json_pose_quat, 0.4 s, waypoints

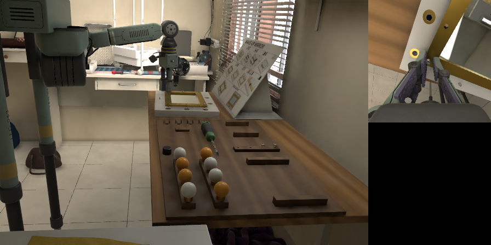R 518 458 54, 0 0 -100, 42 -91 0, 12. Base. Camera 493 -881 366, 7 94 -33, 100 -6 5
{"arm": {"position": [0.518, 0.458, 0.054], "rotation": [0.001, 0.976, 0.216, 0.000], "gripper": 0.012}, "base": [0.000, 0.000, 0.000]}

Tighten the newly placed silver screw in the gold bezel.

{"arm": {"position": [0.518, 0.460, 0.054], "rotation": [0.002, 0.827, 0.563, 0.001], "gripper": 0.013}}
